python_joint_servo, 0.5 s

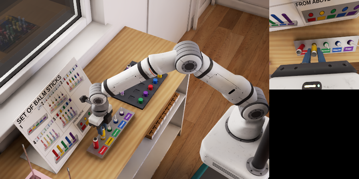R joints -42 43 81 0 57 33, 524 423 882, -1 0 -100, 16 -99 0, 21. Torso joints 437. Camera -202 1101 2148, 44 -54 -72, -78 -63 0
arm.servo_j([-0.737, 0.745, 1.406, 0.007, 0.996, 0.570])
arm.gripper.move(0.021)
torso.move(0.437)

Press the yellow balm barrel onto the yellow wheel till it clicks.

arm.servo_j([-0.737, 0.778, 1.422, 0.007, 0.948, 0.569])
arm.gripper.move(0.000)
